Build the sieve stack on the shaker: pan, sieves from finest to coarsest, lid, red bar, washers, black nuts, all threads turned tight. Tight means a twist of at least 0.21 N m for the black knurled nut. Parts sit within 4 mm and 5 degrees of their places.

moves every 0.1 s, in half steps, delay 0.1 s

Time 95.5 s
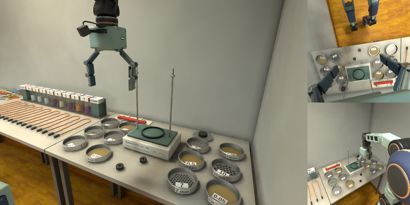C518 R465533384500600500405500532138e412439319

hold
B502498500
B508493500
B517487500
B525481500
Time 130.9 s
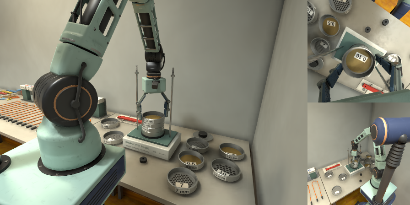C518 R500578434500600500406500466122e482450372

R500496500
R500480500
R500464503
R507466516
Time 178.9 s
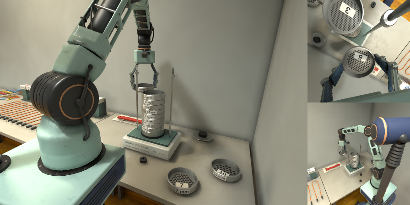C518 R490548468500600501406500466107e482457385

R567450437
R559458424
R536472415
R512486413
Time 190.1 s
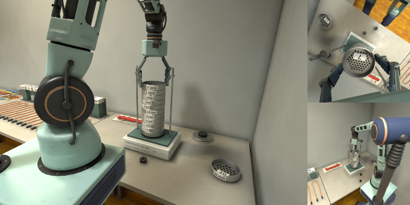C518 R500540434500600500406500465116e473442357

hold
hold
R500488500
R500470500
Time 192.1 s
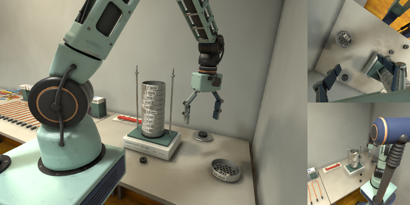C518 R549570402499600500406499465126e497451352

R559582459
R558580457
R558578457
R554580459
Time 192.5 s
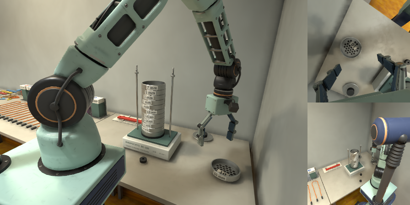C518 R562588393499600500406499466126e510460352

R544576467
R525562480
R509544492
R503524500
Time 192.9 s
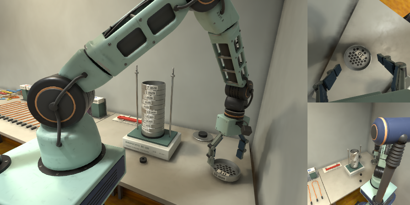C518 R570603387499600500406499465126e521471351

R500508500
R500500500
hold
hold
hold
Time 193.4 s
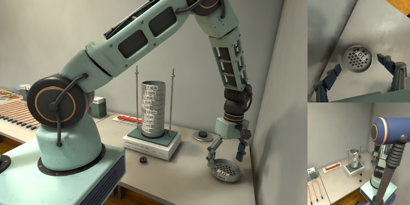C518 R570605387500600500406500466126e522473352

R504512498
R507524498
R504530498
R500524500
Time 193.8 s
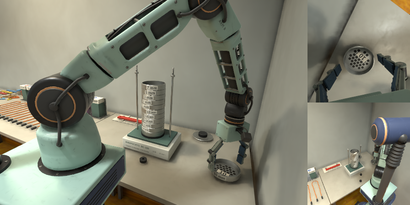C518 R571609387500600500406500466126e523474352

R500514500
hold
hold
R500498500500500500469
hold
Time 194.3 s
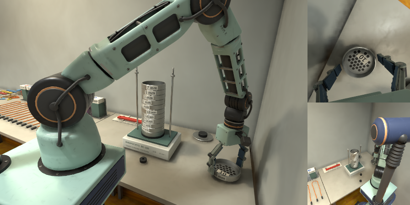C518 R571611387500600500406500466126e525476353

R500500500
hold
hold
hold
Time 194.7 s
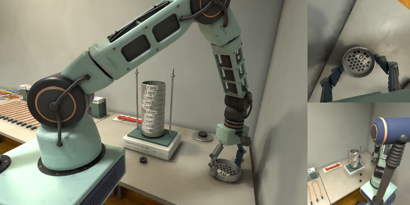C518 R571611387500600500406500466108e525476353

hold
hold
R500480500
R497456500
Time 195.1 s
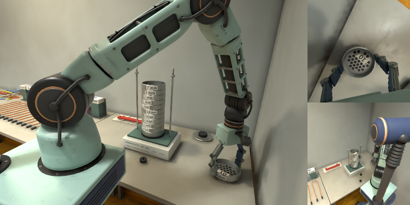C518 R571611387500600500406500466108e525476353

R483434504
R468422510
R451416514
R439418516
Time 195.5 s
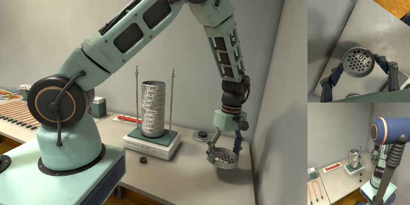C518 R566596388500600500406501466108e518467351

R432420518
R430420517
R430420517
R429420518
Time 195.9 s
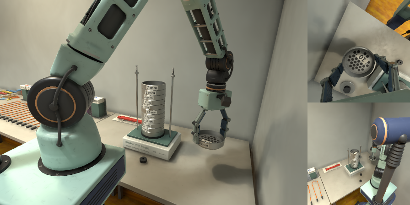C518 R551578392501600500406501466108e502454350

R431422520
R431422520
R428422520
R428420520
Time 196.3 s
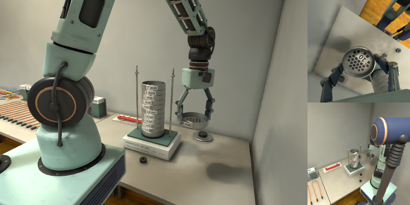C518 R536561396501600500406501466108e484444348

R429420521502500501500
R432420521
R430420524500500503500
R427424527
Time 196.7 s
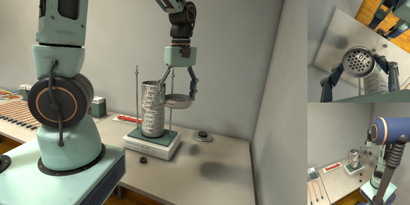C518 R520544400501600500406501466108e464439345

R423434534
R424444543
R428456557
R439470569
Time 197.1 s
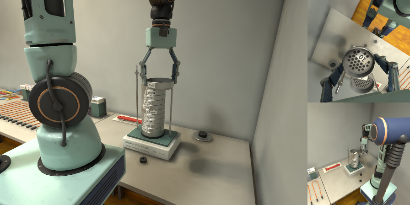C518 R504530408501600500406501466108e450438343

R464482579
R488494585
R509504582e589512537
R520510569
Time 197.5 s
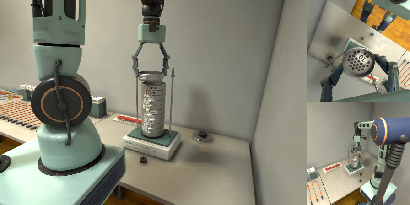C518 R497527426500600499406500466108e459439348

R518516544
R507522522
R502514507
hold
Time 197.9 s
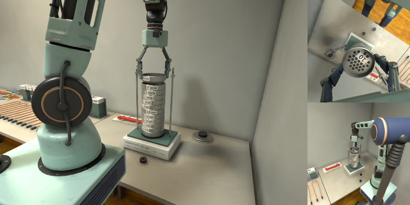C518 R500531434500600500406500466108e472441354

hold
hold
hold
R501502498
R501506498
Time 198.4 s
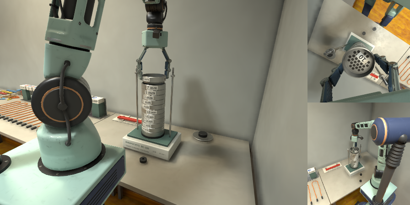C518 R500531434500600500406500466108e472441354

R500514500
R499518502
R500512500
hold
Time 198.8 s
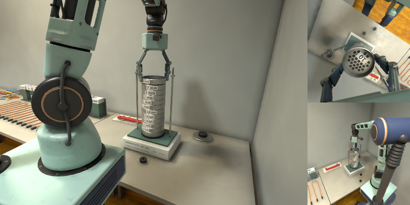C518 R500534434500600500406500466108e473442354

hold
R500502500500500500518
hold
hold
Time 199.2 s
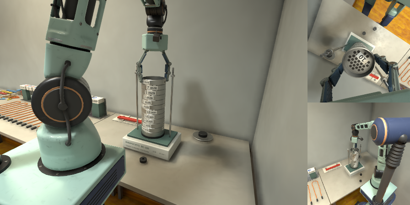C518 R500534434500600500406500466110e473442354

hold
hold
hold
R500488500
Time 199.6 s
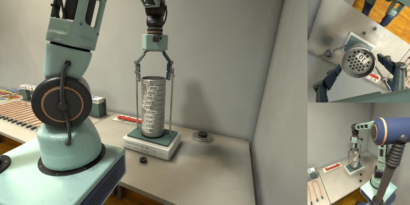C518 R500534434500600500406500466126e473442354

R500470500
R509462502
R525468508
R551480517499500502460
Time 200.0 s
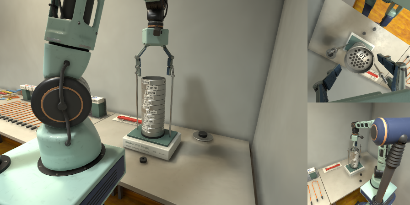C518 R501528435500600500406500466126e472441354

R576488528499500502460
R592496534500500500460
R598504536501500498460
R595520534500500497462
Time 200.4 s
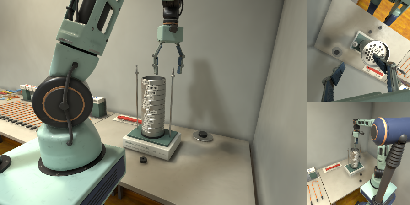C518 R518526441499600500406499466096e484446360

R590542530
R577562527e562548532
R566580522
R558590518
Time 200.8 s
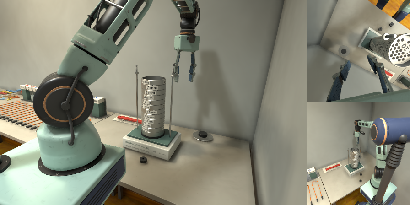C518 R537536448500600500406499466065e499457369

R554594517501500498500
R551596517
R551596515
R548594515
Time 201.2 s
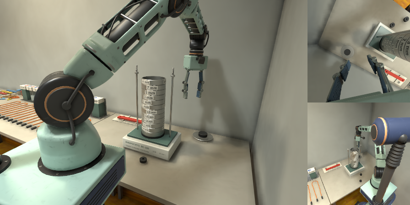C518 R549557451499600500406499466065e509468375

R548596515
R548596515
R548596515
R546596513
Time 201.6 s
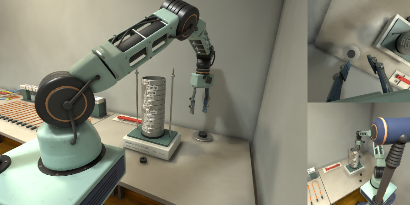C518 R560577454499600500406499466065e517482382

R542598512
R531586510e521568518
R517570504
R507546501
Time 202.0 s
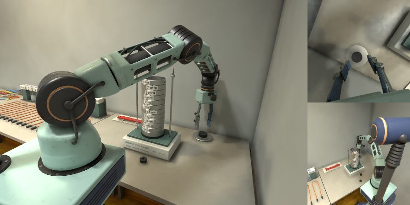C518 R568598457499600500406499466065e522499388

R502524501
R500508500
hold
R500500500
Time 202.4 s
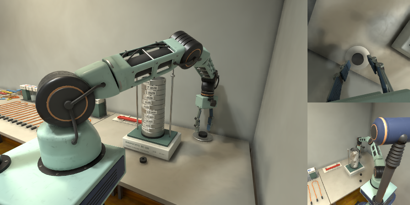C518 R568602457500600500406500466065e523503389

hold
hold
R505512504
R508524507
R505528504
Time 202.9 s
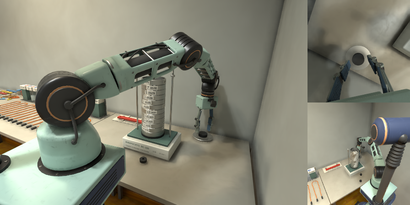C518 R569604457500600500406500466065e523504389

R502518501
R500514500
R500512500
R500508500498500499500
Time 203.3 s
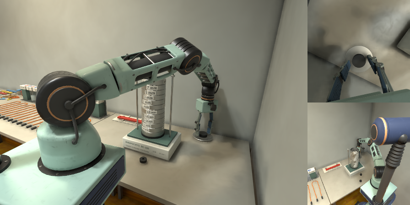C518 R569608458500600500406500466065e523508390

hold
hold
R500500500500500500470
hold
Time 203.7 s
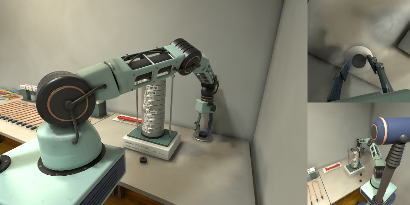C518 R569609458500600500406500466065e523508391

hold
hold
hold
hold
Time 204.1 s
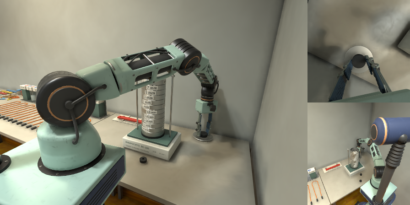C518 R569609458500600500406500466047e523508391

hold
hold
R500478500
R500456500
R490430499
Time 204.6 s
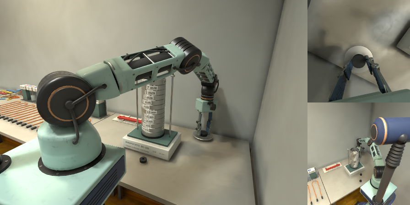C518 R569606458500600500406500466047e523507391

R474418496
R460408495
R450406494
R447408494500502503500e477428472
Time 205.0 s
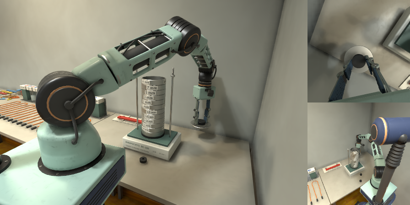C518 R563588457501600500406501466047e520493387

R447408494e477436472
R449406495
R446406496
R447406497499502502500
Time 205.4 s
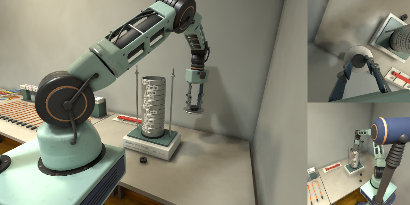C518 R551567456500600501406500466047e514477381

R449406498
R450404500
R453404499
R454402498500502500500
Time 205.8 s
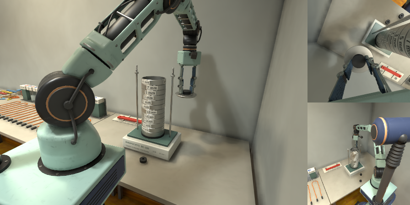C518 R540547455500600500406500467047e505466377

R453404497
R446410496e470472485
R437418491
R429436476499498502500
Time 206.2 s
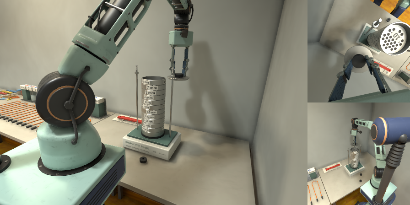C518 R528526454501600500405501468047e497458373

R419452462
R419476447
R421494438500498503500
R431506439
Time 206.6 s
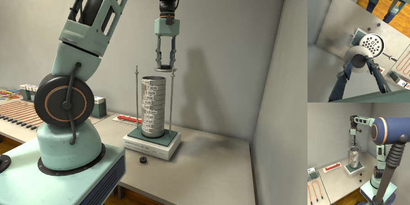C518 R511518445500600500406501467047e485448364

R446512446499498502500
R466518466
R483522483
R495516493500498500500
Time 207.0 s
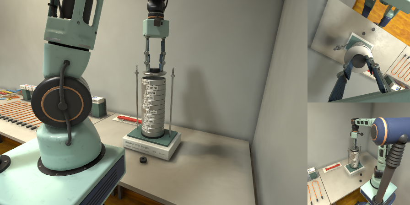C518 R500522435500600500406500466047e471441354

hold
R500500500500500500500
hold
hold
